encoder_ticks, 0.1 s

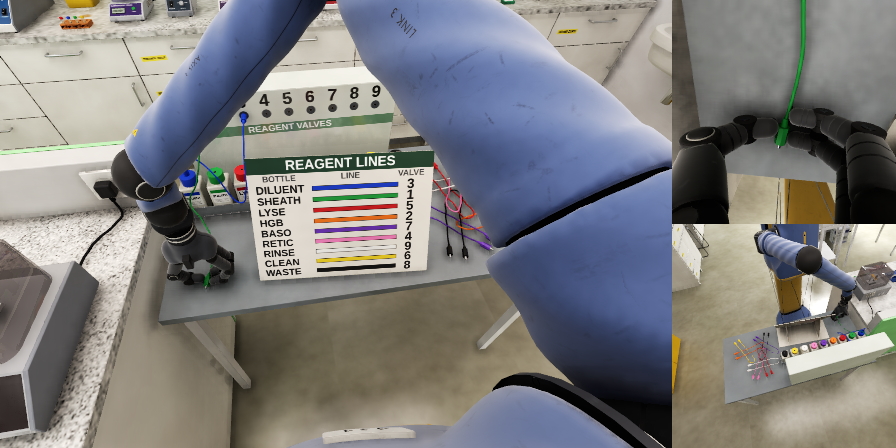R joints 107 -6 -128 103 -48 8 -72, 608 185 802, 0 0 -100, -3 -100 0, 10, tips 0 -18 159, 15 15 160, -15 15 160. Torso joints 696. Base. Camera 132 -21 1507, 62 -16 -77, -25 -97 0
3263,1974,591,3221,1502,2136,1234,10,0,-18,159,15,15,160,-15,15,160,696,0,0,2048

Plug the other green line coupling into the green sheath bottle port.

3262,1974,590,3221,1502,2136,1234,7,0,-19,159,15,10,160,-15,15,161,696,0,0,2048
